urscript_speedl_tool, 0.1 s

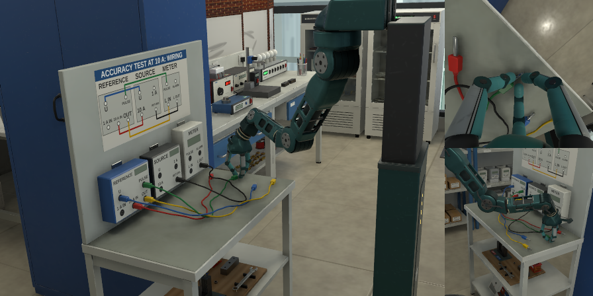R 35 718 1932, -3 100 1, 96 3 -28, 13, tips 0 -16 152, 12 7 151, -12 7 151. Base. Camera 1535, -1 30 95, 100 5 0

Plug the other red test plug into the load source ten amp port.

speedl(in_tool([-0.002, 0.123, 0.001, -0.08, -0.08, -0.12]), a=5)
rq_move(232)
set_thumb([0.000, 0.000, 0.000])
set_index([0.000, 0.000, 0.000])
set_middle([0.000, 0.000, 0.000])
set_base([0.000, 0.000, 0.00])
